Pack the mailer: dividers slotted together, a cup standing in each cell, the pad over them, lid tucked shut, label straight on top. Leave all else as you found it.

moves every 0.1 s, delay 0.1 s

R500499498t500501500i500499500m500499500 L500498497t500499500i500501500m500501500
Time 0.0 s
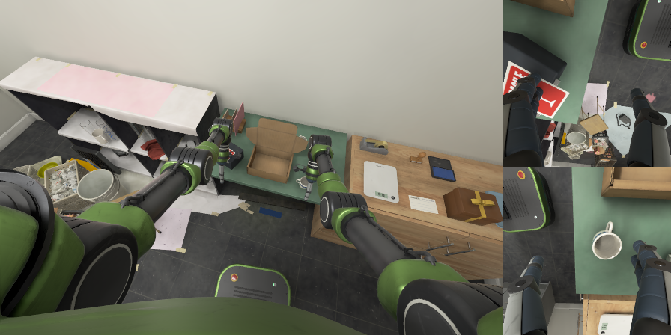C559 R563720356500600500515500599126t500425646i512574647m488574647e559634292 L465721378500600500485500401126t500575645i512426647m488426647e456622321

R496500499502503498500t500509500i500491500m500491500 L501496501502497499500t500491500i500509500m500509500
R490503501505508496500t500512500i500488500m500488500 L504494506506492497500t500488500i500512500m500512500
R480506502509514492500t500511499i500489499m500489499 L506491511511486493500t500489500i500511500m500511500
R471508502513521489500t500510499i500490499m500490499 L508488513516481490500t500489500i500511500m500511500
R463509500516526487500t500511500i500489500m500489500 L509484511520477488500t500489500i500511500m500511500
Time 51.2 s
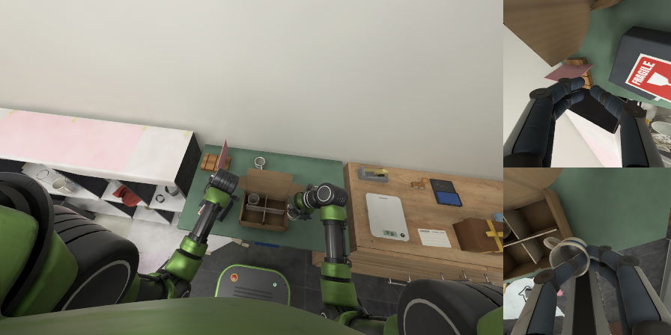C559 R544707314505600496594494467000t500494644i512506646m488506645e553655225 L464699347493576564457556429007t500513645i512488646m488489646e442655245

R419499509502490504500 L492488541507460484500
R422499514502491504500 L497490542506460484500
R426500517502491504500 L502492543506460484500
R439505516 L507493542505460484500
R458513511501496503500 L512495540504460484500
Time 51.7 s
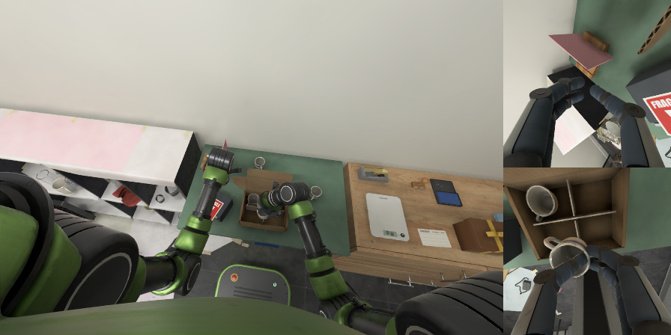C559 R513707317503600499598497481000t500494644i512506646m488506645e554655232 L460695363474574562513566426007t500513645i512488646m488489646e448655260

R477515506 L516497537504460484500
R490511502 L520500533503460484500
L524502528503461483500
L527505524503461483500
L530508521502461483500
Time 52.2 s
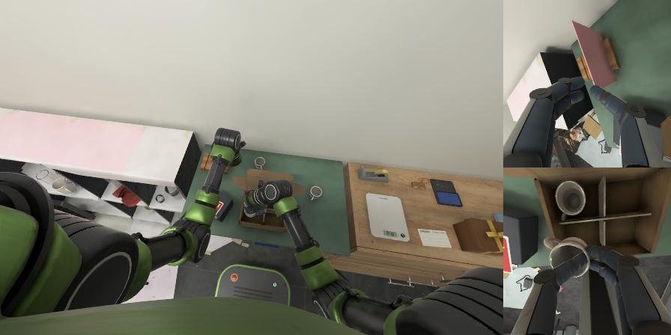C559 R502711320500600500599500484000t500494644i512506646m488506645e552655237 L467694379459580544567559455007t500513645i512488646m488489646e454650281

Ri500486493 L531510518502460482500
L533512515501460482500
L534513512501461481500
L535514510501461481500
L535516509501461481500
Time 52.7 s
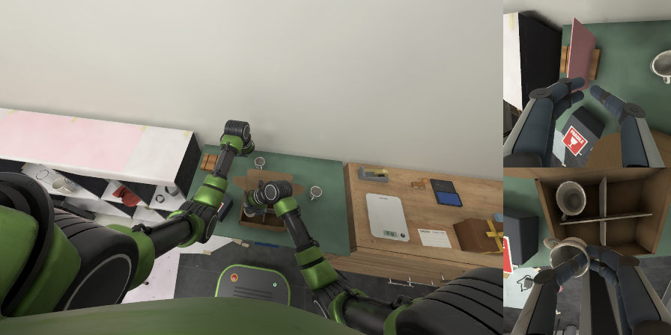C559 R502711320500600500599500484000t500494644i512506646m488506645e552655237 L480699386460589523592540502007t500513645i512488646m488489646e459645291

L535516508501461481500
L535517507500461480500
L534518506500462480500
L533519506500462479500
L532521506500463480500
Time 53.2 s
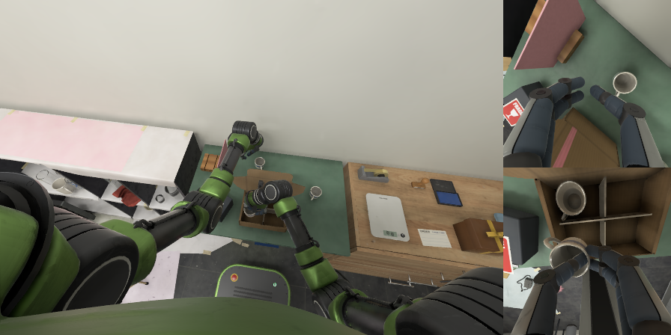C559 R502711320500600500599500484000t500494644i512506646m488506645e552655237 L494707389478597505584516551007t500513645i512488646m488489646e462642296

L530525505500466481500
L524528504500473484500
L515530502500482489500
L507525500
L503515499
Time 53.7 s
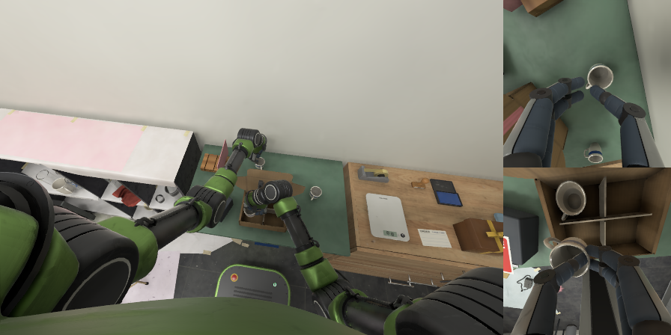C559 R502711320500600500599500484000t500494644i512506646m488506645e552655237 L504717391498600500561502580007t500513645i512488646m488489646e464640298

hold
hold
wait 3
L499499499
R501500500
hold
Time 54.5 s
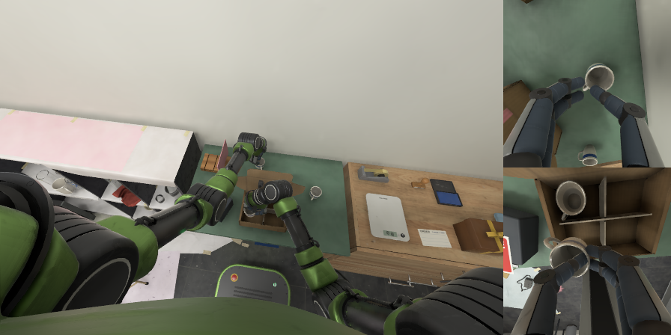C559 R502711320500600500599500484000t500494644i512506646m488506645e552655237 L505721391500600500558500581007t500513645i512488646m488489646e464639299

hold
R500499499
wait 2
R499508498500503501500 L500508499500501500500t500504500i500496500m500495500
R499517497501507502500 L500518499500502500500
R499528497501507502500 L499525499500503500500
R499535498501506502500 L500527499
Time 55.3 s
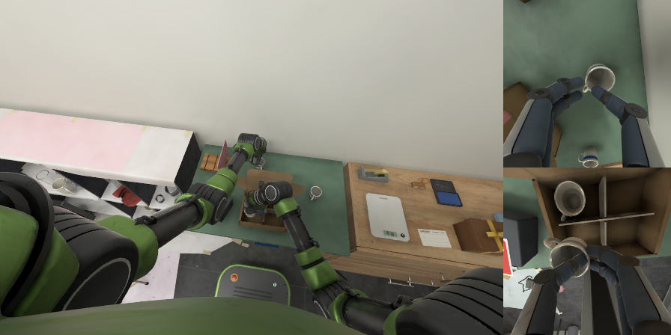C559 R502713320499600500598501481000t500494644i512506646m488506645e552655237 L505723391500600500559500581013t500516645i512485646m488485646e465638301

R500539498 L500524500
R500539499 L499521499
R500533499 L499513499
R500525499
R500515499
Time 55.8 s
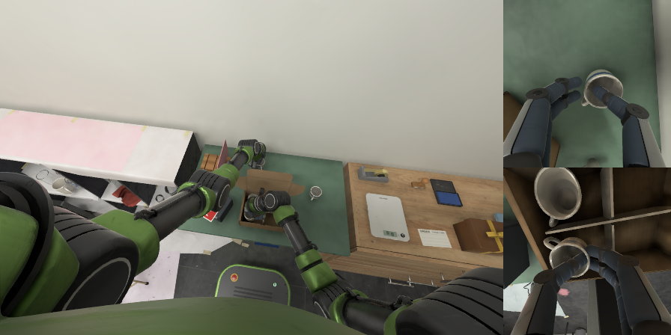C559 R502728320498600501597503476000t500494644i512506646m488506645e552655237 L505733391500600500560500580016t500517645i512484646m488484646e467632308

hold
hold
L500499498
hold
hold
hold
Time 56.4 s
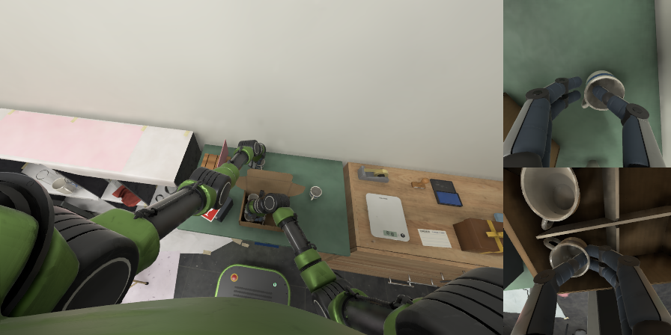C559 R502732320498600501597503476000t500494644i512506646m488506645e552655237 L505733391500600500560500580016t500517645i512484646m488484646e468631309

hold
hold
L500498497
hold
hold
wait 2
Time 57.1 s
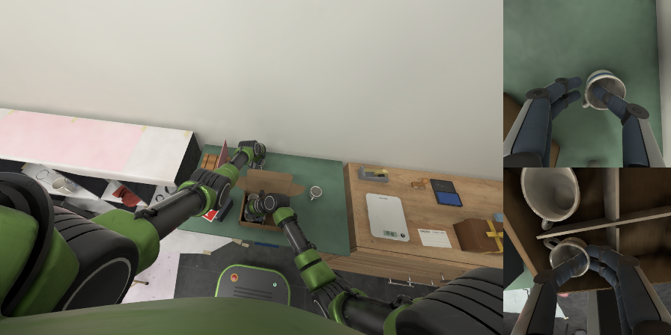C559 R502732320498600501597503476000t500494644i512506646m488506645e552655237 L505733391500600500560500580016t500517645i512484646m488484646e467632308

Rt500507497i500492497m500494498 Lt500496500i500504500m500504500
Rt500501500i500499500m500499500
Rt500499500i500501500m500501500 Lt500496500i500504500m500504500
Rt500498500i500503500m500503500 Lt500496500i500505500m500504500
Rt500498499 Lt500496500m500504500
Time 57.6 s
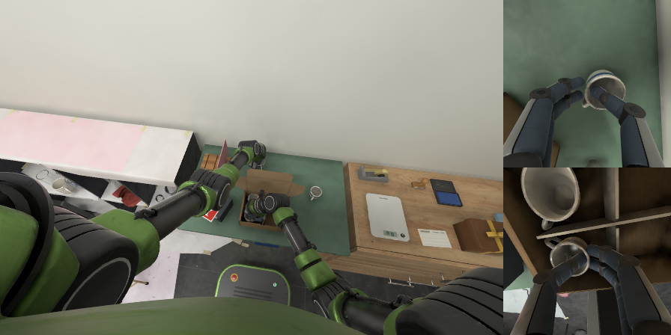C559 R502732320497600501597503476000t500492645i512508646m488507646e552655237 L505733391500600500560500580008t500513645i512488646m488488646e467632308

R500500499 Lt500496500i500505500m500505500
Lt500496500i500505500m500505500
Lt500496500i500505500m500505500
R500494499 Lt500497499i500503499m500502499
R500483499 Lt500490495i500507496m500506496
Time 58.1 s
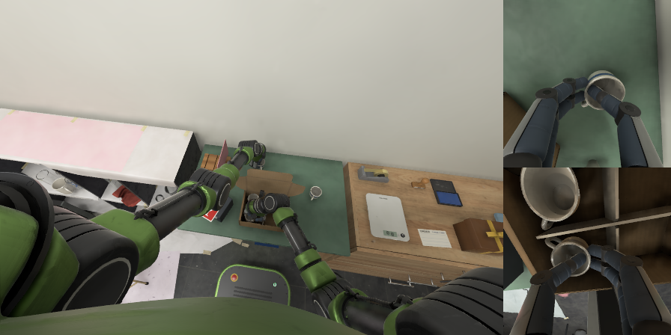C559 R502732320497600501597503476002t500490644i512510646m488509646e552655237 L505733391500600500560500580000t500509646i512493647m488493647e467632308

R503471498500498499500 L500493498t500484491i500512493m500511494
R508463497501494498500 L500481498t500483490i500513493m500513494
R521465496503486495500t500499501i500501500m500501500 L507469495500503499500i500514493m500513494
R536474494506476492500t500498501m500502500 L518459490500506499500
R549484493509468490500t500497501i500502500 L534456483500511498500
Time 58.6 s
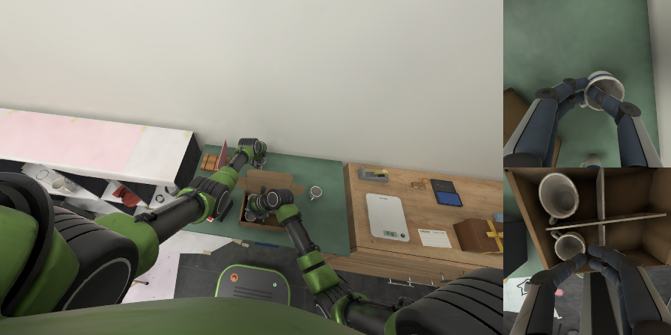C559 R506721319500600503599500485003t500490644i512510646m488509646e553655235 L506728390500600500562500579000t500506644i512494646m488494646e466636304

R557490493510463489500 L548457477500514498500t500484492
R561493495510461488500m500501500 L557460471500518497500
R562495497509460488500 L561462468500519497500
R562497498509460488500 L561462466500520496500
R562499499509460488500 L560462464500520496500
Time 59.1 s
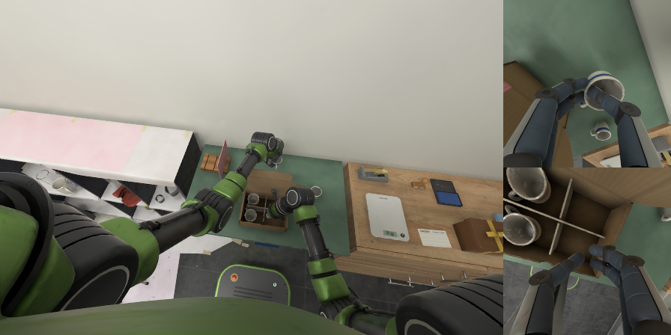C559 R529717318509598520593484534007t500487645i512512646m488511646e554655229 L526711381503600500577498564000t500507644i512494646m488494646e469640296

R562501500508460488500 L559462462500520496500
R561502501508460487500 L557462460500521496500
R559503502507460487500 L555463456500522496500
R558504502507459487500 L552463453500523496500
R556504503507459487500 L546465447500524496500
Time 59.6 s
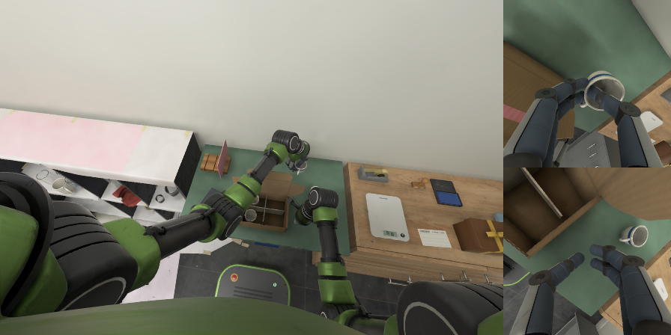C559 R553717319509593537557465574007t500487645i512512646m488511646e553655226 L550696365508600499592493539000t500506644i512494646m488494646e475640291

R554504503506459487500 L538467441500525496500
R550504505506459487500 L525473434501526497500
R547503506506459487500 L508481428501527498500
R543501508505460486500 L489493428502526500500
R538500509505460485500 L471506433502525502500
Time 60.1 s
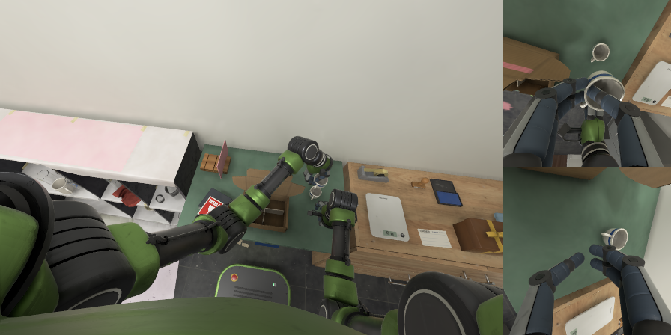C559 R574719322499588548502452588007t500487645i512512646m488511646e552655227 L562685340511599497599489504000t500507644i512494646m488494646e477643283

R532499511504460485500 L456518442502522503500
R526498514504460484500 L445526453503520504500
R519497517503460484500 L439532464503517504500
R511496519503460483500 L435535475503515505500
R503495521503461482500 L435537486502513505500
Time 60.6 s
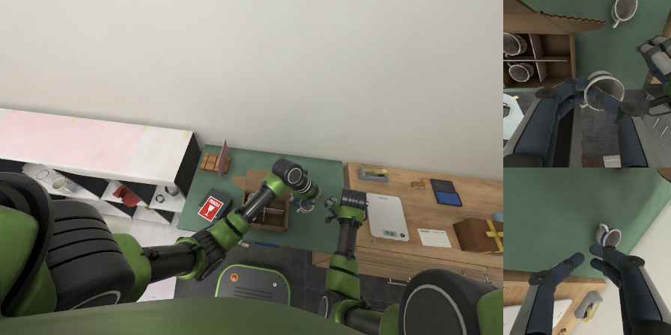C559 R586718328488586549442454567007t500487645i512512646m488511646e553655232 L541695319505600499596495473000t500507644i512494646m488494646e459653265

R495494524503461481500 L439538496501511505500
R488493526502462480500 L450536501501508504500
R483492528502462480500 L467533503
R479492529502463479500 L482525501
R475492529503463479500
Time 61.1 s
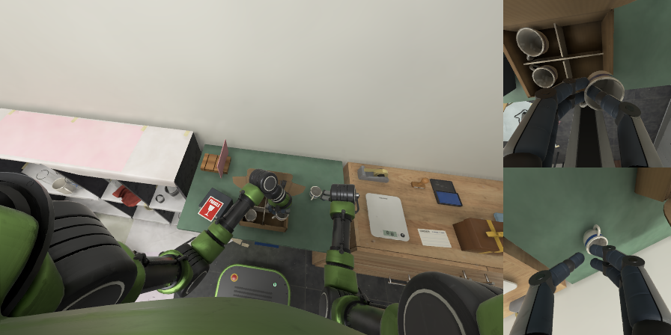C559 R583716338486589544409471529007t500487645i512512646m488511646e554655234 L523708319501600500593500463000t500507644i512494646m488494646e452655259

R473495529503464479500 L497506499
R473500527503466481500 L499501499
R477508522502472484500
R484516514502482490500
R491518507501490494500
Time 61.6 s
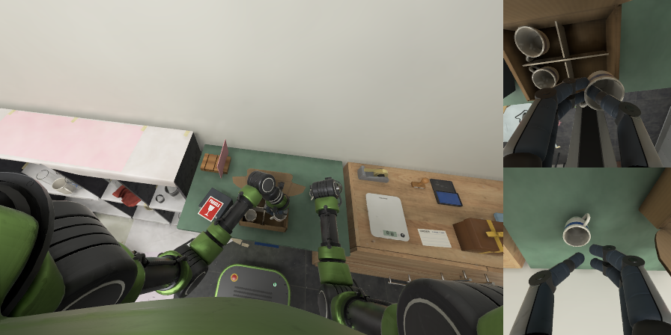C559 R573717349490591541402498481007t500487645i512512646m488511646e554655237 L522711319500600500593500463000t500507644i512494646m488494646e451655258

R497513502
R499506500
hold
hold
hold
hold
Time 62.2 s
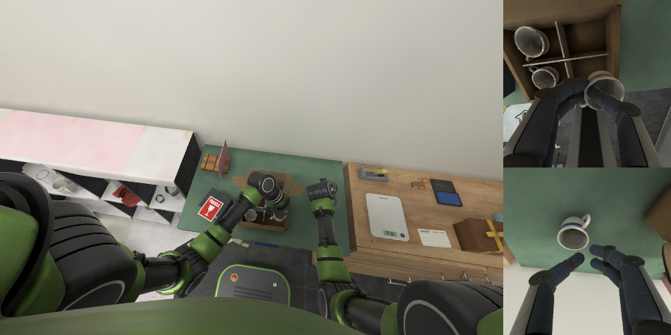C559 R572721350491591541403500477007t500487645i512512646m488511646e554655238 L522711319500600500593500463000t500507644i512494646m488494646e451655258

hold
L499500500
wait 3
R499508500500502500500t500496500i500504500m500505500 L500509500499500499500
R499518500500503500500 L500519500499500498500
R499525500500503500500 L500530501
R499527500 L500535501
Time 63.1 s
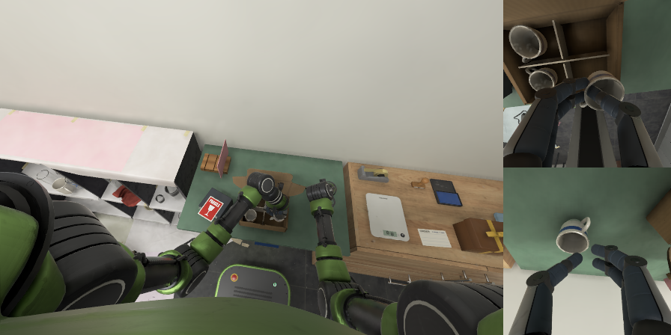C559 R572725350492591541402500480014t500484645i512515646m488516646e554655239 L522716319501600499593498463000t500507644i512494646m488494646e451655259

R499525500 L500538500
R499521499 L499537499
R500513499 L499532498
L499525499
R500502499 L499515499
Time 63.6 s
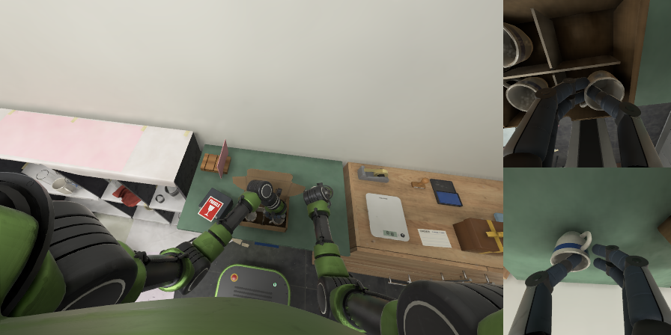C559 R572733350492591541402500480015t500483645i512516646m488516646e554655241 L522729319502600499593498463000t500507644i512494646m488494646e452655260

hold
hold
hold
hold
Rt500504500i500496500m500496500 Lt500492496i500507497m500507497
Lt500499500i500501500m500501500
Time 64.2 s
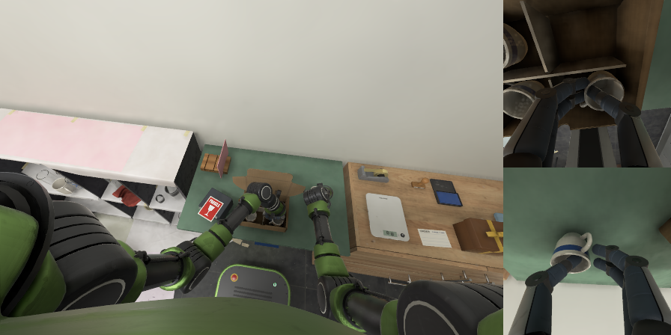C559 R572733350492591541402500480015t500484645i512516646m488516646e554655242 L522732319502600499593498463000t500507644i512494646m488494646e453655261

Rt500504500i500496500 Lt500501500i500499500m500498500
Rt500504500i500496500m500496500 Lt500502500i500497500m500497500
Rt500504500i500496500m500496500 Lt500502499
Rt500504500i500495500m500496500 Lm500498500
Rt500504500i500495500m500496500
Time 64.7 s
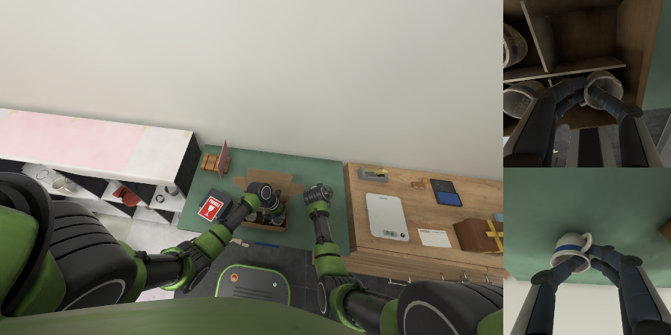C559 R572733350492591541402500480002t500490645i512509646m488510646e554655242 L522732319502600499593498463002t500510644i512491646m488491646e453655261

Rt500504500i500495500m500496500
R499493499t500499500i500499500m500496500 L500494499
R499482499t500504498i500497498m500498499 L500484499
R501471493500502500500t500511494i500492496m500493496 L497472499
R505465482499505499500t500518490i500487493m500489494 L493463499
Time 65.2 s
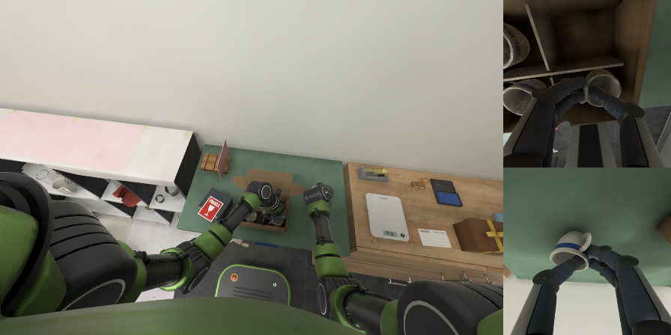C559 R572731350492591541402500481000t500491645i512507647m488507646e554655241 L522730319502600499593498463003t500510644i512490646m488490646e453655260

R502465466497509499500t500518490i500486493m500488494 L479460498501499499500i500499500
R493468449495513498500i500486493 L460463498502498499500t500502501i500498500m500499500
R476470443494515498500t500516492 L442467499504497499500
R457472447495515498500 L431469501504496499500t500502501
R442473458497513499500 L428469505504495499500
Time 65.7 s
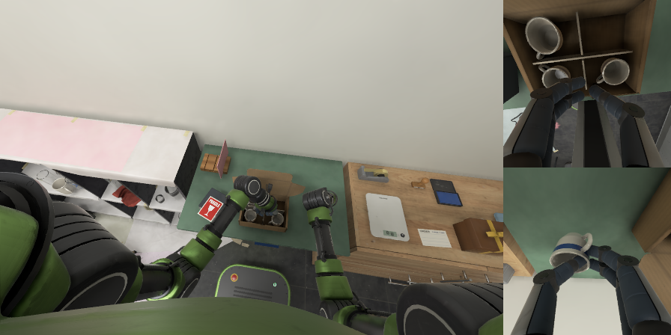C559 R569718334499593537400501495000t500494644i512506646m488506646e553655228 L509715320503600502594498465006t500512645i512489646m488489646e446655253

R432474470499511500500 L428469511504495500500m500499500
R427477482501509501500 L431470520504495500500
R423480495503508501500 L434471530503494501500
R425486508504507501500 L439472540502494501500
R430491521505507501500 L443474549501494502500t500501500
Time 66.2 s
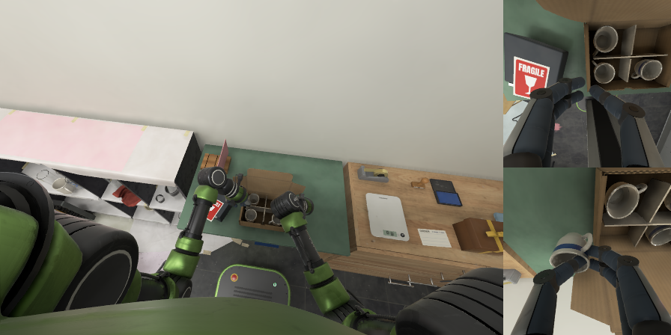C559 R542708326505592538400502510000t500494644i512506646m488506646e557655226 L482703327505600507596498472007t500512645i512488646m488488646e443655244

R444500524504505501500 L448477556500495502500
R463511519503503501500 L454480562500495502500
R481515510 L462484567499496502500
R493511503 L471488571499496503500
R498505500 L480492574498497503500
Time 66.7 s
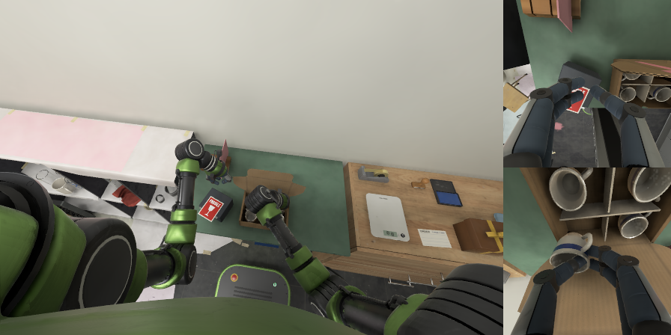C559 R525711332507591542401500515000t500494644i512506646m488506646e550655239 L462695353502600507598499479008t500513645i512488646m488488646e445654268

L488497577498497503500
L494500578497497503500
L499503579497498503500
L502509573497498503500
L504518562498499503500
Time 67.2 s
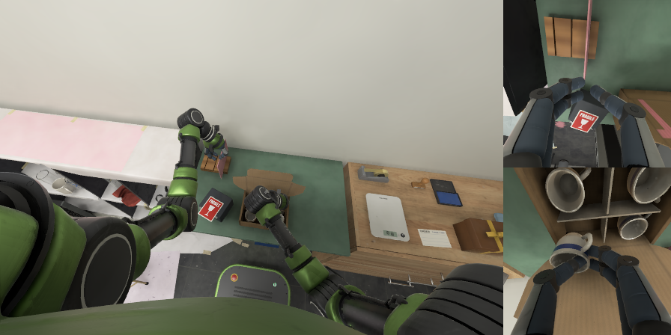C559 R524711332507591542401500515000t500494644i512506646m488506646e550655239 L459696385498600502598502483008t500513645i512488646m488488646e444641300

L504525543
L504528523500499502500
L503524508
hold
L500506498501500500500
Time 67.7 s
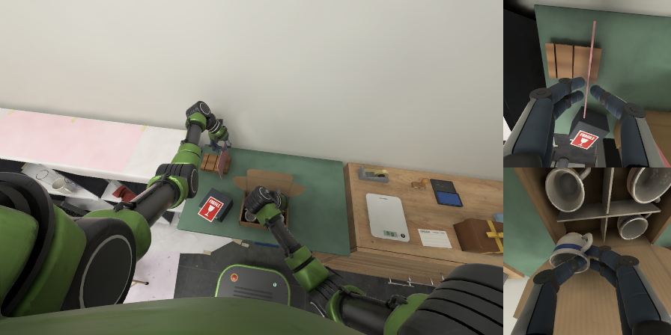C559 R524711332506591542401500515000t500494644i512506646m488506646e550655239 L460705396496600500599504484008t500513645i512488646m488488646e445631313

hold
hold
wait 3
L501499498
L502498498
hold
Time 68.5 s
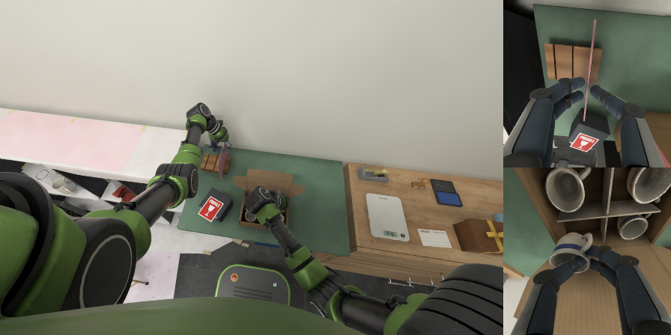C559 R524711332506591542401500515000t500494644i512506646m488506646e550655239 L460706396496600501599504484008t500513645i512488646m488488646e445631314

hold
hold
hold
R502507505500500499500 L500507499t500502500i500497500m500497500
R503516510500500497500 L500514499
R504527512 L500520499
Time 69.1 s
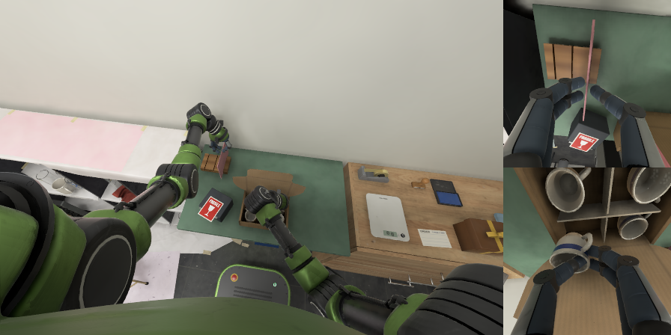C559 R524712333507591542401500515000t500494644i512506646m488506646e550655239 L460706396496600501599504484009t500514645i512488646m488488646e445631314

R503534510500500497500 L501520499
R502538505 L501514498
R501538502 L501507498
R501534499
R500526498
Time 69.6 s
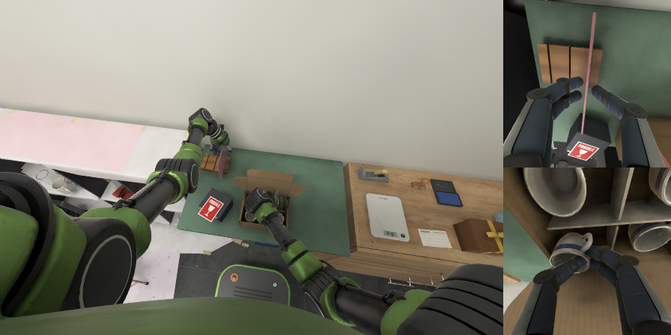C559 R526727336510590541401504515000t500494644i512506646m488506646e546654245 L460713396496600500599504484012t500515645i512486646m488485646e445628316

R500516498
hold
hold
hold
hold
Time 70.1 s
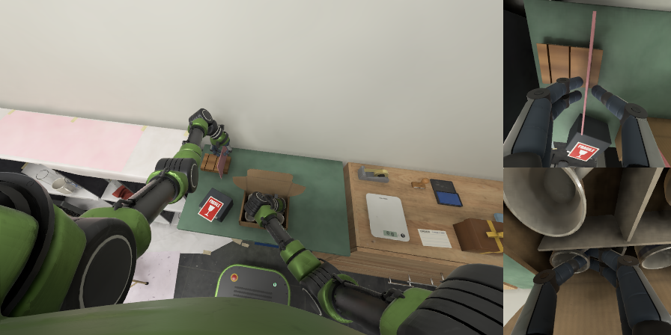C559 R525732336510590542401504515000t500494644i512506646m488506646e546654246 L460713396496600501599504484012t500515645i512486646m488485646e445628316

Rt500511495i500489495m500490496 Lt500497500i500504500m500503500
Rt500504499i500496499m500497499 Lt500496500m500504500
Rt500499500i500501500m500501500 Lt500496500i500505500
Rt500498500i500502500m500502500 Lt500496500i500505500m500504500
Rt500498499i500503499m500503499 Lt500496500i500505500m500504500
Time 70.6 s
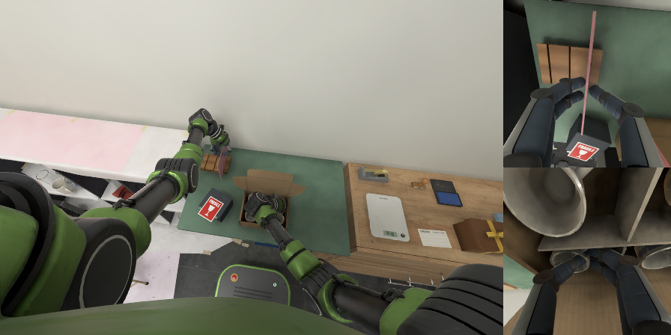C559 R525732336510590542401504515000t500492645i512507647m488508646e546654246 L460713396496600501599504484005t500511645i512490646m488489646e445628317

Lt500496500i500505500m500504500
Rm500501500 Lt500501500i500500499m500504500
Lt500499500i500501499m500499500
Lt500492496i500506497m500504498
Lt500485493i500512496m500509496
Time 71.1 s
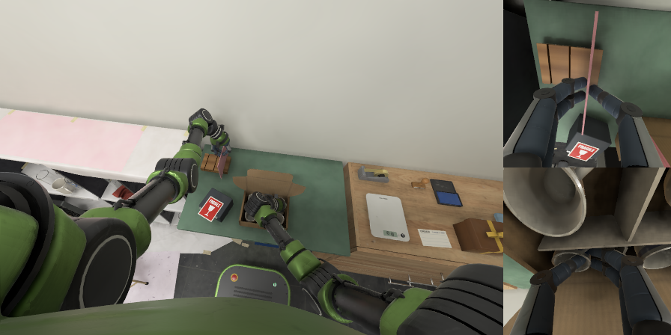C559 R525732336510590542401504515003t500490644i512510646m488511646e546654246 L460713396496600501599504484001t500510646i512492646m488492647e445628317

R501498499 L500497499t500481490i500516493m500514493
R501490499 L500488499
R501479499 L500477498t500483491m500513494
R501469499 L501461498
R503462497500501502500 L501451497501501501500
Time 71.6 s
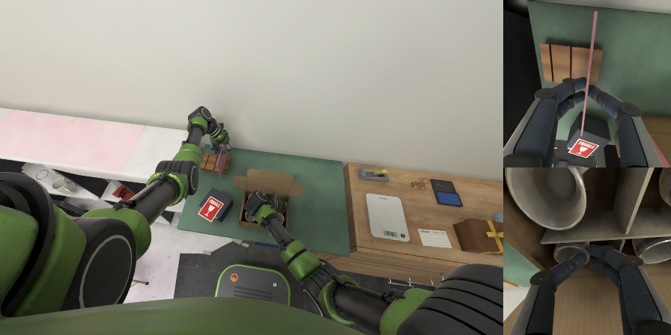C559 R525729336510590542401504515003t500490644i512510646m488510646e546654245 L460709396496600501599504484000t500507645i512493646m488493646e445629315

R511455491501501505500t500499501i500501501 L502451495507505503500
R521450485502502510500t500498501m500501500 L504458492513510507500
R532445479502502514500t500498501i500502501 L505469487519514510500
R537441477503502517500t500498501 L506476483523516512500
R541439480503502519500m500501501 L507481480525517512500
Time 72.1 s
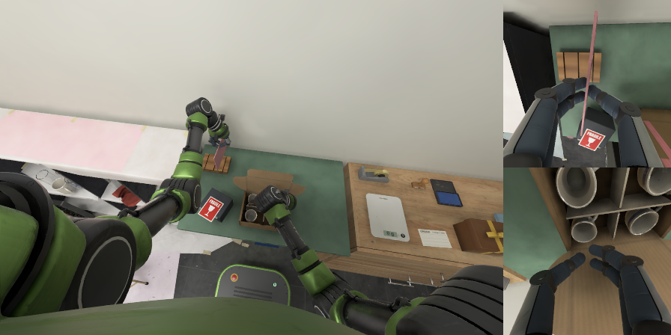C559 R533707331498590543402490517006t500488645i512512647m488511646e554655232 L461692394488597520595517473000t500507644i512493646m488493646e447640301

R542438487504502520500 L506482480525517513500
R543441503505503522500t500499500 L505482479525518513500
R543447520506503523500 L504481478525518513500
R543458537507502524500 L504480477525518513500
R543468548508501524500 L504479476525517513500
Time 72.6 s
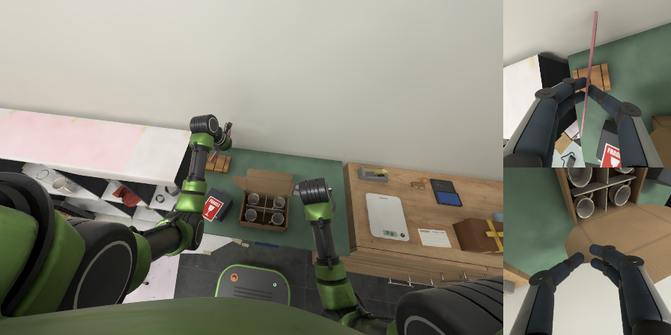C559 R548687333475584548409462519007t500487645i512512647m488512647e555655225 L462685388482583552583542462000t500507644i512493646m488493646e448649284

R541478552509501523500 L504478475524516513500
R539485550508501521500 L504479476523515512500
R532490540507501517500 L503482479519513510500
R524494530506500513500 L502486484514510508500
R514496517
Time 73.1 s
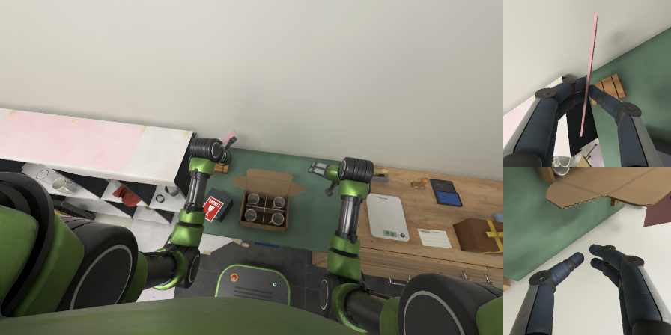C559 R562679352452568556425435514008t500487645i512512647m488512647e555655241 L464677379484560579566566463000t500507644i512493646m488493646e446655261

R506498508 L500496495504503502500
hold
L499499498501500500500
hold
hold
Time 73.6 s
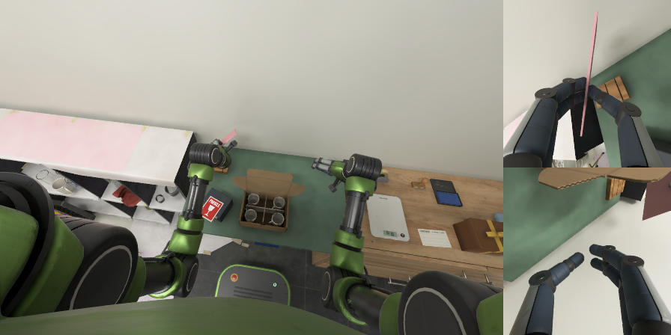C559 R565678355449564558428432513008t500487645i512512647m488512647e557655245 L464675378486555582562569464000t500507644i512493646m488493646e446655256

L500499499
hold
L499500500
hold
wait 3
B496500500
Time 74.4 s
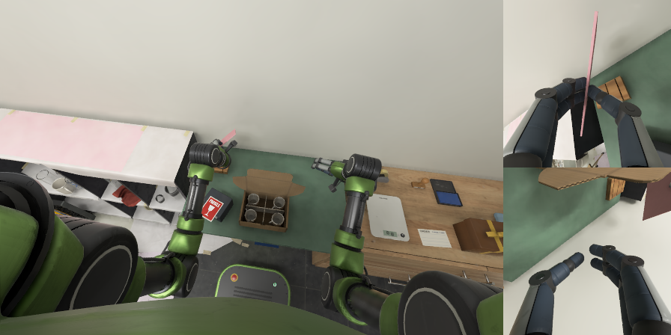C559 R565678355449564558428432513008t500487645i512512647m488512647e557655245 L464675378486555582563569464000t500507644i512493646m488493646e446655256

B485500500
B470500500
B456501500
B447501499
B442501499
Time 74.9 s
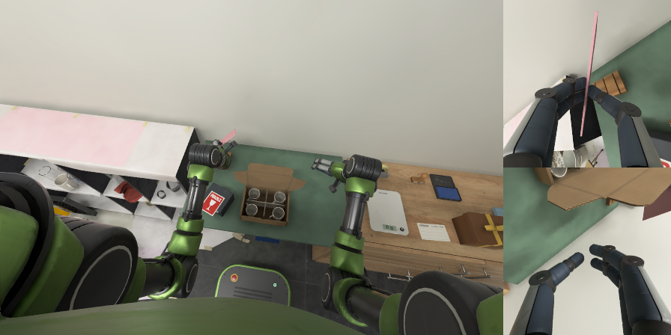C559 R564679353449564557428432513008t500487645i512512647m488512647e556655238 L463676376485555582562569464000t500507644i512493646m488493646e444655249

B444501500
B452501500
B464501500
B479500500
hold
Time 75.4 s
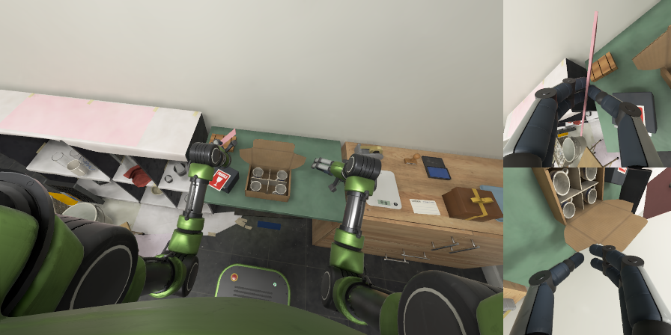C559 R565678357449564558428432512008t500487645i512512647m488512647e558655249 L464675380486555583563570465000t500507644i512493646m488493646e446655260

hold
hold
R500500500
hold
hold
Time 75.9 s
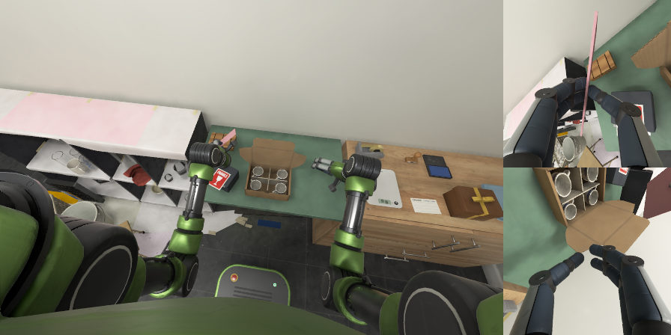C559 R565679355449564558428432513008t500487645i512512647m488512647e557654244 L464676378485555582562569464000t500507644i512493646m488493646e445655255

hold
hold
Lt500484492
hold
hold
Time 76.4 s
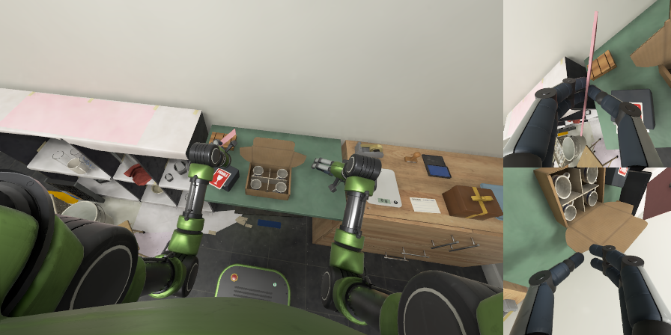C559 R565678355449564558428432513008t500487645i512512647m488512647e557655246 L464676378486555582563569464000t500507645i512493646m488493646e446655257

hold
hold
R499502504497500505500t500493500i500507500m500507500 L505498488501500503500
R498506511494500511500t500485500i500515500m500515500 L511499477502501507500t500486494i500514494m500512495
R497511521490500519500t500478500i500522500m500522500 L519500461503502512500t500487494i500513494m500511495
